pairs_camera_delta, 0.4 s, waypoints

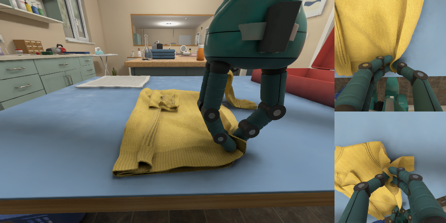R 151 -108 345, 1 91 40, 90 17 -40, 0, tips 0 -9 145, 12 4 147, -12 5 147. L 83 31 179, -1 91 40, 100 3 -5, 0, tips 0 13 146, 12 -3 147, -12 -2 147. Base. Head 0 24. Camera 131, 0 -91 -41

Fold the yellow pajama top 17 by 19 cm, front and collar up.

R: position x=-28 y=-18 z=-7 rotation rx=-0.1 ry=-5.3 rz=-2.4 thumb thumb_x=+0 thumb_y=+22 thumb_z=-11 index index_x=+0 index_y=-17 index_z=-9 middle middle_x=+0 middle_y=-16 middle_z=-8 | L: position x=+0 y=-2 z=-2 rotation rx=+0.1 ry=-0.1 rz=-2.1 thumb thumb_x=+0 thumb_y=-24 thumb_z=-13 index index_x=+0 index_y=+17 index_z=-9 middle middle_x=+0 middle_y=+18 middle_z=-10 | base forward=+0 left=+0 turn_left=+0.0 | head pan=-0.1 tilt=-0.1
